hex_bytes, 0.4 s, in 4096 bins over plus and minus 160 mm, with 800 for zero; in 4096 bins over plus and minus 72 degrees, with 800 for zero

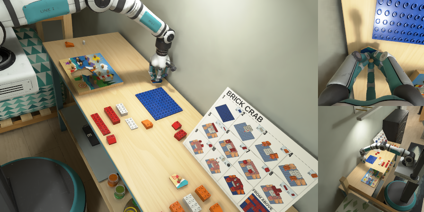R 113 757 1059, 0 100 0, -97 0 24, 7, tips 0 -12 147, 12 -3 147, 7 10 147, -7 9 148, -11 -4 147. Base. Camera 792, 11 67 74, 99 -16 0

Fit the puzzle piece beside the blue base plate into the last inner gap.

8499C25758028018E9FFF800800800800800800800800800800800800800800800800800800
